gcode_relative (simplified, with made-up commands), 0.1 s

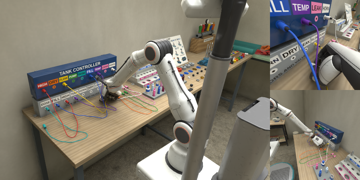R 788 -31 -2, 45 25 -86, 49 -87 0, 0, tips 26 52 154, 26 79 155, 9 61 97, -14 57 87, -30 57 78. Base. Camera -294 652 746, 66 -60 -46, -65 -76 6

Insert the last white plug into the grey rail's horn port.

G91 G1 X0.0 Y-0.1 Z1.2
M100 (middle) 0.0 -0.2 -1.3
M100 (ring) -0.4 0.0 -1.2
M100 (little) -0.1 0.4 -1.0
